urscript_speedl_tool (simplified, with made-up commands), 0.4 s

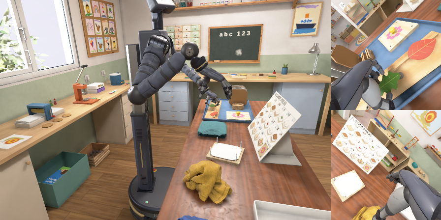R 203 258 877, 0 100 0, 100 0 -9, 96, tips 15 -12 123, 21 106 124, 4 106 125, -13 107 122, -28 104 102. L 379 589 1703, 0 100 0, -92 0 39, 35, tips 16 -13 110, 16 -80 111, 6 -45 63, -10 -42 56, -22 -42 51. Base. Camera 629, -2 34 94, 100 5 0

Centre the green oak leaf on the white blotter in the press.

right: speedl(in_tool([0.000, 0.000, 0.000, 0.00, 0.00, 0.00]), a=5)
right: rq_move(0)
right: set_thumb([0.000, 0.000, 0.000])
right: set_index([0.000, 0.000, 0.000])
right: set_middle([0.000, 0.000, 0.000])
right: set_ring([0.000, 0.000, 0.000])
right: set_little([0.000, 0.000, 0.000])
left: speedl(in_tool([0.000, 0.000, 0.000, 0.00, 0.00, 0.00]), a=5)
left: rq_move(204)
left: set_thumb([0.000, 0.000, 0.000])
left: set_index([0.000, 0.000, 0.000])
left: set_middle([0.000, 0.000, 0.000])
left: set_ring([0.000, 0.000, 0.000])
left: set_little([0.000, 0.000, 0.000])
set_base([0.000, 0.000, -0.009])
